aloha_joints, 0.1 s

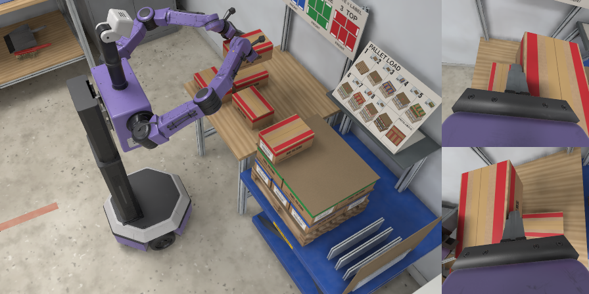R joints 118 16 68 65 93 57 26, 702 -10 388, 58 35 -74, 21 -94 -28, 0. L joints 108 34 84 82 46 70 35, 723 148 390, 79 -6 -61, -5 -100 4, 0. Torso joints 682. Base. Camera -99 -1324 1705, 25 54 -80, 90 -44 -2
[1.880, 0.595, 1.471, 1.423, 0.797, 1.225, 0.616, 0.00, 2.067, 0.277, 1.193, 1.140, 1.626, 1.003, 0.462, 0.00, 0.682, 0.000, 0.000, 0.000]

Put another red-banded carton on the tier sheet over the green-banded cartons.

[1.876, 0.580, 1.472, 1.414, 0.800, 1.221, 0.618, 0.01, 2.056, 0.269, 1.207, 1.130, 1.639, 0.995, 0.449, 0.00, 0.682, -0.025, 0.000, 0.002]
